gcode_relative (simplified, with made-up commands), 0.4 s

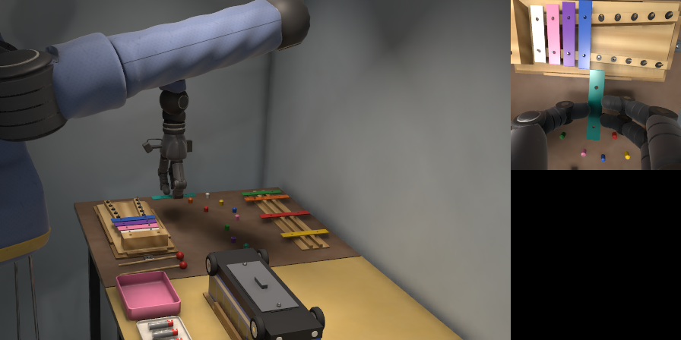R 671 22 78, -2 -5 -100, 48 88 -5, 15, tips 0 -20 160, 15 17 161, -15 17 161. Base. Camera -525 -1239 719, 74 60 -31, 65 -76 6

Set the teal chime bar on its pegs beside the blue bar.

G91 G1 X-48.0 Y50.6 Z-3.5 A-0.4 B0.2 C0.0 S0.2
M100 (base) 0.0 -0.1 0.0
